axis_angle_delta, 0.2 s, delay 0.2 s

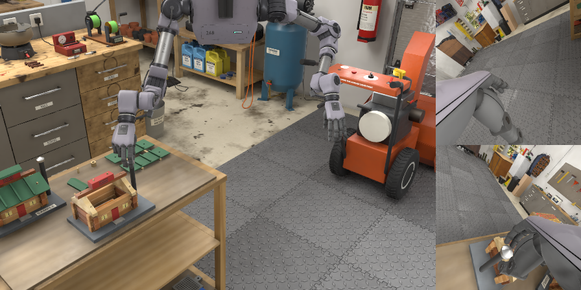R 608 -386 926, 6 1 -100, 99 -12 6, 36, tips 15 22 124, 23 74 125, 5 72 125, -12 41 60, -27 38 55. L 302 443 849, 0 0 -100, -100 0 0, 96, tips 15 12 123, 26 -105 124, 5 -106 125, -16 -106 122, -40 -102 103. Base. Camera 1980 -159 1755, -87 6 -49, 7 100 -1

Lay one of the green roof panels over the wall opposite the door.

right position: 0.0 0.0 2.7; gripper: 3.7; thumb: 0.0 -0.1 0.0; index: 0.0 -0.1 0.0; middle: 0.0 0.1 0.0; ring: 0.0 -0.1 0.6; little: 0.0 -0.1 0.4
base: 0.0 0.0 0.0
